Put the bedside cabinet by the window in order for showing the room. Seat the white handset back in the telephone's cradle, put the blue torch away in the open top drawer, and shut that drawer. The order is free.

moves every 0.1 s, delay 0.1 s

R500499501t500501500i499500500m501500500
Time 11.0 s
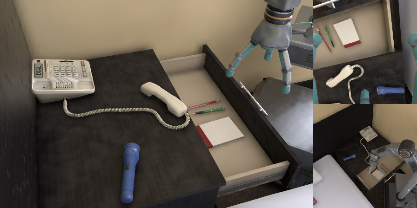C543 R573619407500600500453500412142t500418647i571541647m429541647e615501445

R492500497498501500500t500512500i490494500m510494500
R479501491496503499500
R461502482491506498500t500510499i491495499m509495499
R445503475486510497500t500507499i491495499m509495499
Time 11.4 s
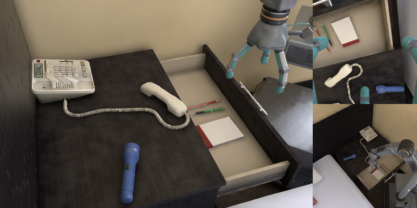C543 R570619405501600498452498412125t500429647i561535647m439535647e614502445

R434504470480514497500t500506500i490495500m510495500
R428505468476517497500t500505500i490494500m510494500
R426505467473519496500t500506500i489494500m511494500
R425505467470521496500t500507500i490494500m510494500
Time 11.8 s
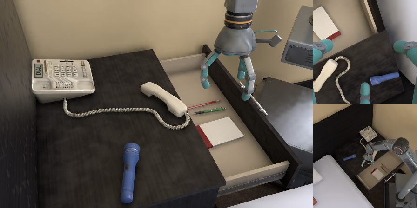C543 R549621394503597476439483423103t500437647i550529647m450529647e601511444

R424506467469522495500t500508500i490494500m510494500
R424506467468522496500t500509500i490494500m510494500
R424506466469522496500t500509500i491495500m509495500
R425506466470521496500t500509500i496497500m504497500
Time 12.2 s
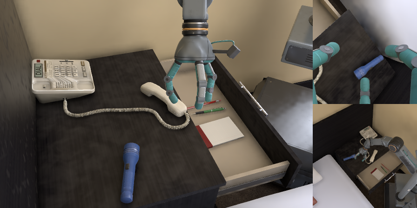C543 R524623382499584446421466449077t500447646i538522647m462522647e586525446

R425506466472520496500t500511500i497498500m503498500
R426506466474518497500t500503500i494497499m506497499
R435504469479515498500t500514497i479488493m521488493
R447503474484511498500t500504499i495497499m505497499
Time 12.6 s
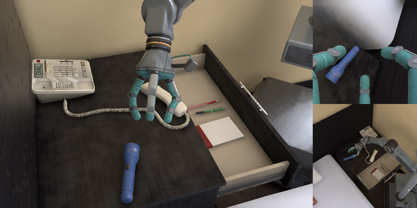C543 R499624370489565425411459478061t500457646i531518646m469518646e573547446

R465501482490507499500t500517496i486492495m514492495
R481501491t500498501i511507503m489507503
R493499496t500496502
hold
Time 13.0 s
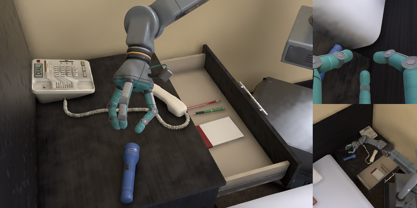C543 R488625364484557419409459489044t500467645i524515645m476515645e568568445

Rt500497501m494503501
hold
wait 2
R501498501
R501497501
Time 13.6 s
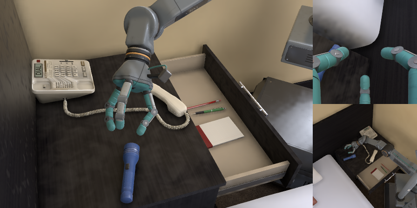C543 R487625364483556419409459490060t500462647i533519646m467519646e568569445

hold
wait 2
R501499501
R501503501e500504500
R501510501e500511500
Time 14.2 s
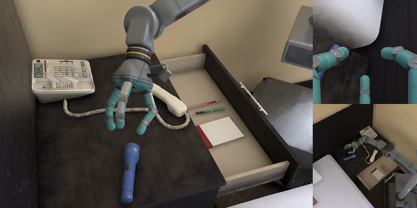C543 R487625364483556419409459490061t500462647i533519646m467519646e568569445

R501519500e500520500
R501527500e500527500
R501529500e500529500
R501527500e500528500
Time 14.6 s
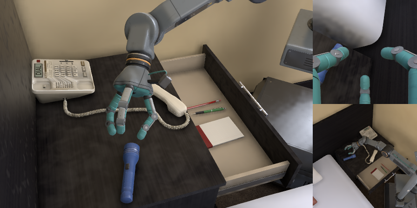C543 R487630364483556419409459490061t500462647i533519646m467519646e568574445

R501525500e500527500
R501524501e500527500
R501525501e500528500
R500526501e500529500
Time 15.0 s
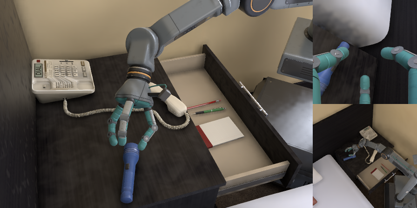C543 R488640364483556419409459490061t500462647i533519646m467519646e568583445

R500524500e500527501
R501521500e500524500
R501522500e500524500
R501520501e500523500
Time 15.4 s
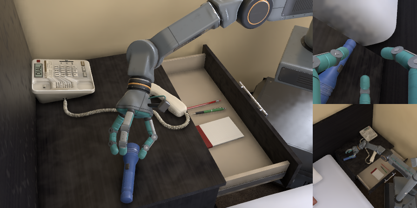C543 R487648364483556419409459490061t500462647i533519646m467519646e568591445

R501515501e500519500
hold
hold
hold
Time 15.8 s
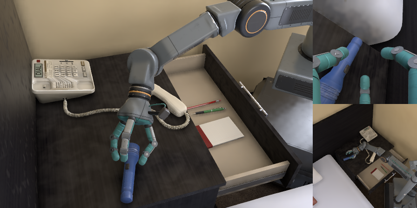C543 R488654364483556419409459490061t500462647i533519646m467519646e568598445

hold
R500508500
R500517501
R500528501
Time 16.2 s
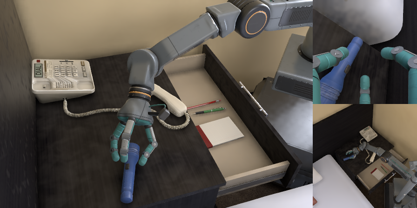C543 R488655364483556419409459490061t500462647i533519646m467519646e568598445

R500533501499500501500t500504500i497498500m504498500
R500532501t500508498i490494498m510494498
R500526501t500503500i497498500m503498500
R500515501t500511497i487492496m513492496
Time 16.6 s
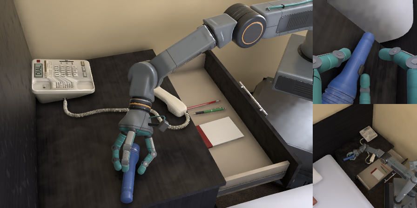C543 R487666364483556419410458490048t500467646i527516645m472516646e567606445

Rt500499501i503501501m498501501
Rt500497501
Rt500502502i499499502m501499502
Rt500511501i491495501m509495501
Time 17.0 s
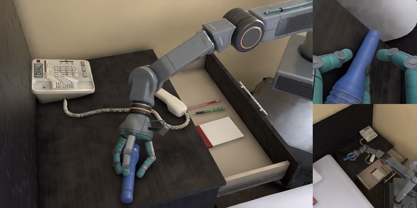C543 R487669364483555419410458490048t500468646i527516646m473516646e567609445

Rt500512500
Rt500506500i496498500m504498500
Rt500508496i490494495m511494494
Rt500518490i478487486m524485485
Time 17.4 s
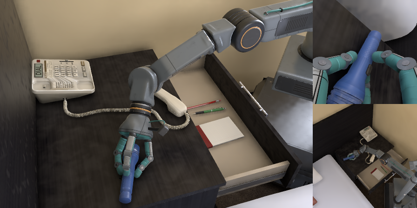C543 R487669364483556419410458490029t500477647i519511647m480512647e567609445

Rt500528482i469482475m534479473
Rt500526485i474485480m530481477
Rt500521488i478487485m526483481
R501495501t500521489i479488486
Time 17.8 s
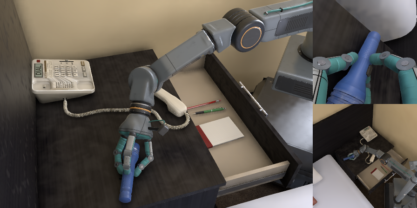C543 R487669364483555418410458490024t500479645i515509644m482512646e567609445

R501489501m526482481
R501479500
R501471500
R501468500t500524486i477487484m529480478
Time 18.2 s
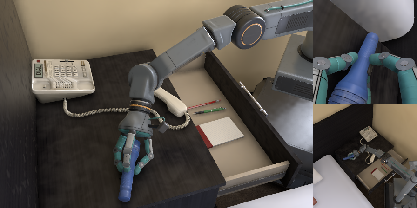C543 R487665364483555418410458490023t500479646i514508643m482511645e567607445

R501470501t500527484i474485481m532478474
R501479501t500530481i471483477m535476470
hold
hold
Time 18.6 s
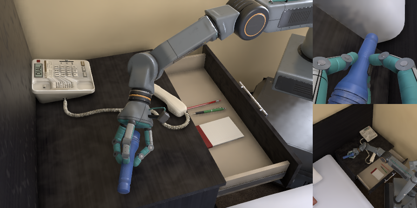C543 R487657364483555419410458490022t500479645i513508643m482511645e567600445

hold
hold
R505494510502503496500
R510489522505507492500
R516483536507512488500m534475469
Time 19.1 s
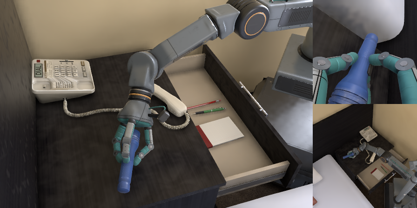C543 R488657365483556419409459491022t500479645i513508643m482511645e568598445

R521479546509517486500
R526475557510522485500
R530472565511527485500i473484478
R533471571511532487500
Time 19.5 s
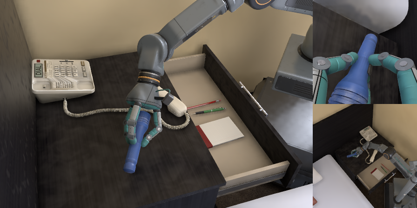C543 R493651378479565427404473504022t500479645i513508643m482511645e572575450

R534470572511535489500
R535471573510537492500
R535472574509539495500
R535477575508540498500
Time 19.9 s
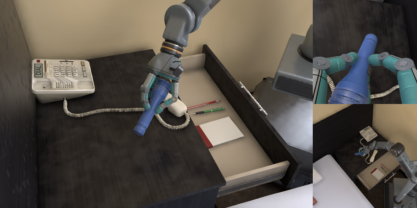C543 R503642402464576446409483537022t500479645i513508643m482511645e586549458

R535484576506541501500
R535494576505540503500
R535504577505540504500t499531480i473485479m534474468
R535516577505538505500
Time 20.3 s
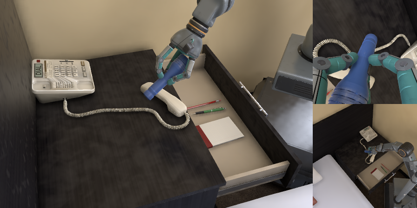C543 R513636427446579473434480572022t500479645i513508643m482511645e602533464

R535525577505537505500
R534530575505534506500
R532531573504532507500t499531480i474485480
R531532572504530507500
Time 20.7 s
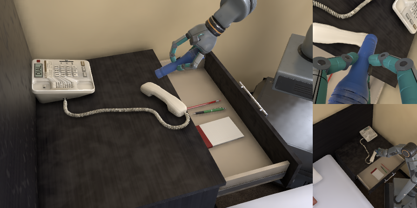C543 R524643452436577501470473592022t500479645i513508643m482510645e606529466

R530533571504528507500
R529539569505525506500
R527547563505522504500
R522558553504518502500
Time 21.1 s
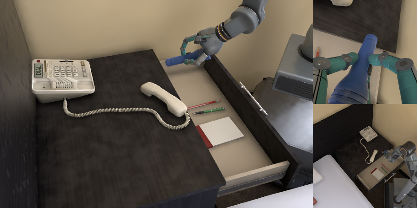C543 R534654476435571525502468595022t500479645i513508643m482510645e599534467

R517567541504514500500t499531479i475485481
R511572527503509499500
R507572515
R503563507t499530480m535474467
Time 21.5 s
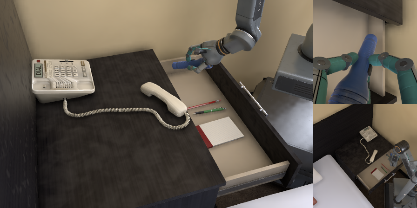C543 R540674492439569540519464591022t500479645i513508643m482510645e581552468

R502554503
R501541501t499531480i476486482
R501530500
R501518500
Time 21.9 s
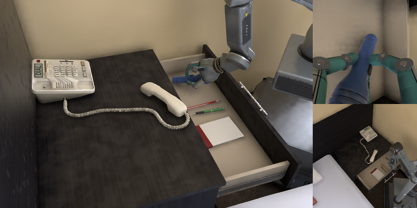C543 R541693494440569541520463591022t500479645i513508643m482510645e569572466

Rt499524486i480488488m528479477
Rt500509497i491495497m511492495
R500501501t500499500i498499500m499500500
Rt500498500i500501500m498502500
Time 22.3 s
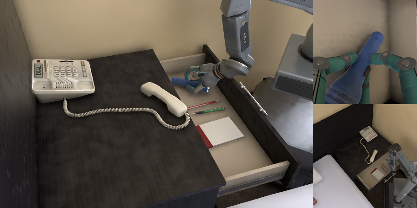C543 R541697493439568542521463591026t500478646i516509643m481510645e567577465

Rt500496499i503502500m497502499
Rt500491500i511506502m493505500
R501498500t500490500i511506502m492506500
Rt500494501i509505503m494504501
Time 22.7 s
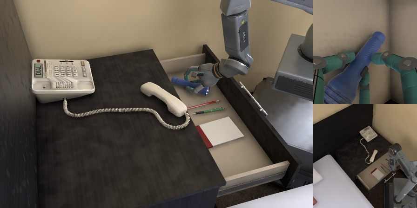C543 R541698494440569541520463591036t500472646i519511644m476513646e567576466

Rt500499501
Ri503502501m500500501
Rt500501500
R501492500
R501478500
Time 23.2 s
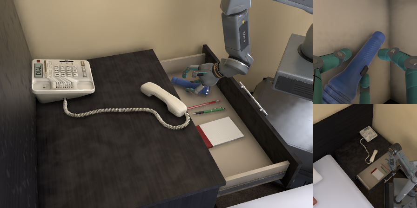C543 R541697494440569541520464591051t500466647i528517647m471517647e567576466

R502460502499501500500
R505443504499501499500
R515435512495501496500t500505500i496497500m505497500
R527436521488501491500
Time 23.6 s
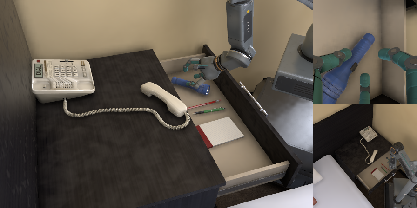C543 R541687494441570541521464591051t500467647i529517647m471517647e572565467

R540448532481502486500t500505500i496497500m505497499
R550464539476502482500t500504500i496498500m504498499
R553479540475502480500t500508497i490494496m511494495
R550490537477502481500t500502500i498499500m501499500
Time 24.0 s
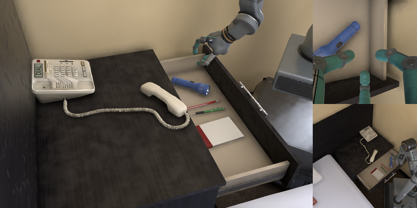C543 R552670502451582528519478596039t500473647i524514647m477514646e590540484

R543498533481502484500t500508497i490495496m509495496
R535503528484502487500t500498501i503502502m496502502
R530508525487502489500
R527511522489501490500
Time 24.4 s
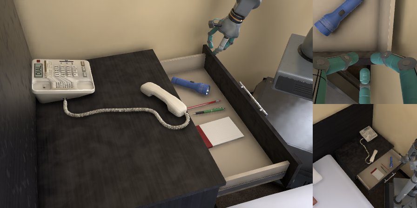C543 R567668512468594508518498598024t500479645i517510644m483510644e603532502

R525520520491501491500t500498501
R523531518492501493500
R519539514494500495500
R512540508496500497500
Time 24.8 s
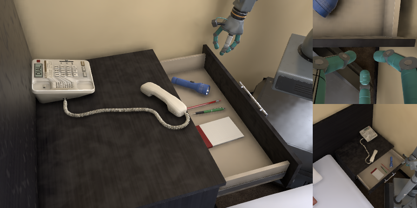C543 R576674519477597497520507598034t500475646i522513647m478512646e603536514

R506532504
R502519501
hold
hold
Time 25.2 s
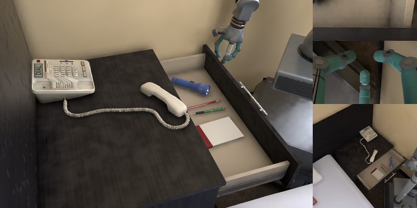C543 R579685521480598494520510597035t500475647i522513647m478513646e596545522

R500500500
hold
R499499500
R492499498
R483500495500500501500
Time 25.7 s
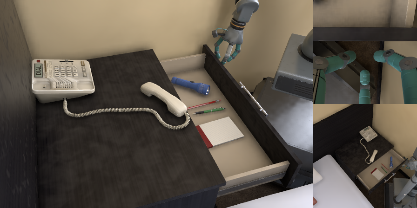C543 R579686521480598494520510597035t500475647i522513647m478513646e595546522

R473501491499500503500
R465502489498500506500
R456502486497500511500
R449503484496500514500
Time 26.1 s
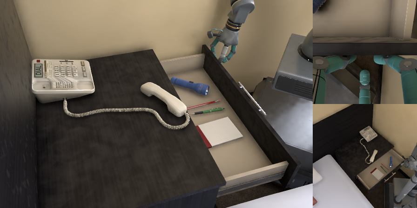C543 R572686519478597493521512597033t500475646i519515646m478513646e592547519

R445503483495500517500i505497500
R443503482494499519500i506497501
R442503482494499519500i506497501
R441503482495499517500t500497501i506496501
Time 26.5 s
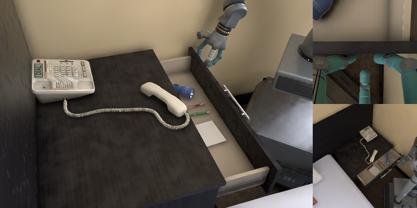C543 R555687513462592488518520596033t500476646i519515646m478513646e587552517

R440502482496500514500i506496501
R440501482497500510500
R443499482t500496501
R447499483
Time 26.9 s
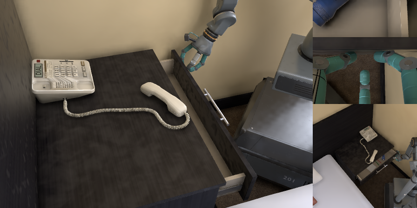C543 R536688507448584484514527595033t500476646i522513646m478513646e580558513

R453498485t500496502
R460498487
R468498490t500495502
R476498492
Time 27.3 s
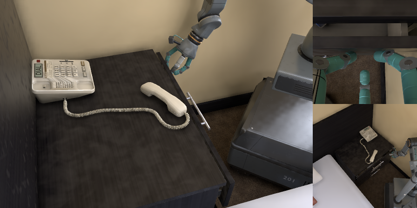C543 R520688502446582483514528595034t500476646i522513647m478513646e576561507

R485498495
Rt500501499i498501499
Rt500502499i499501500
R497499500500500501500
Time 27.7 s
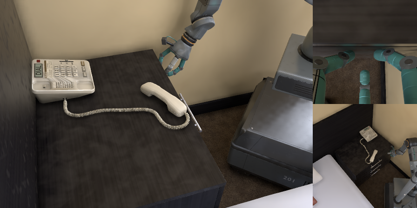C543 R515688500446582483514528595036t500473647i523512647m478513646e575562504

hold
hold
hold
R507490503t500485501i513507500m489506500
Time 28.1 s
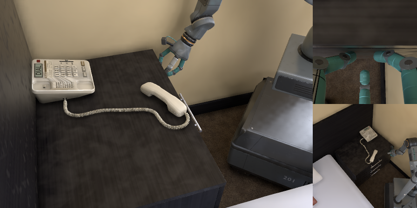C543 R514688500446582483513528595034t500476646i522513646m478513646e575563504

R516478506501501501500t500479500i517509500m487507500
R520458507505502501500t500479500i517509499
R519444504509503500500t500492500i505503500m495503500
R511438493512504500500t500502500i499500500
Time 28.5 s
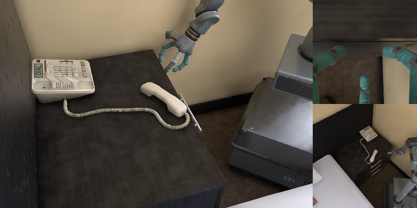C543 R519680502445582486514526596069t500455646i537521646m466519646e578557504

R504442482514505500500t500505500
R500456473513505500500t500504500i498499500
R499469470511505500500
R498480470509504500500
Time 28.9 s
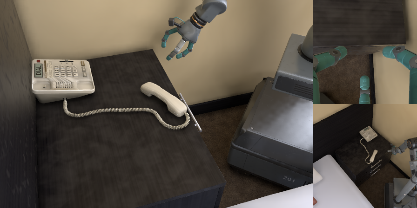C543 R520663497444583501519511597065t500459646i535520646m466519646e589541493

R497485472508503500500
R497489472508503500500
R497490471509503500500
R497490468510504501500
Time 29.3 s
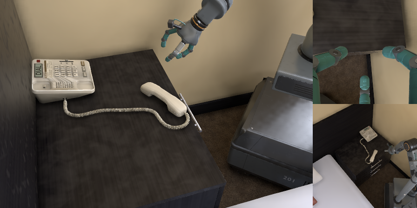C543 R519658488444582511523502597064t500460646i535520646m466519646e592538483

R496490464511505501500
R495490457513506500500
R495489449515506500500
R494488439517507500500
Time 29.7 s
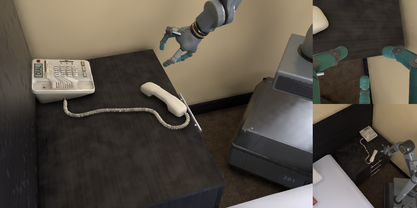C543 R517654476444579525528490595064t500460646i535520646m466519646e593538471

R494487431519508500500
R493487425518508500500
R494490425516507500500
R495498437512505500500
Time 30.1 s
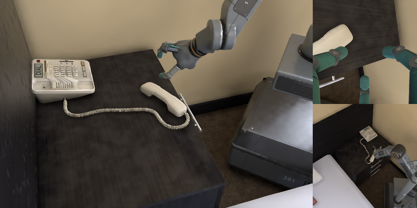C543 R514650454446571545535471589064t500460646i535520646m466519646e593544452

R497506452508503500500
R498508472504502500500
hold
hold
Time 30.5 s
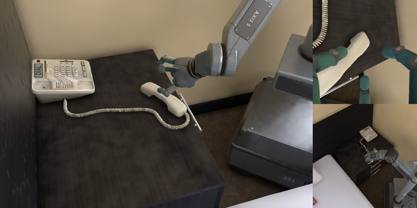C543 R513651438448567554539462584064t500460646i535520646m466519646e592554438

hold
R500499500
hold
R500503500
R500511500
R501520501
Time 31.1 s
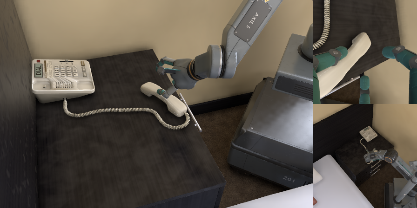C543 R513652438448567554539463584064t500460646i535520646m466519646e592555437

R501529501
R500530501t500505500i496498500m504498500
R500528500
R500519500i496498500
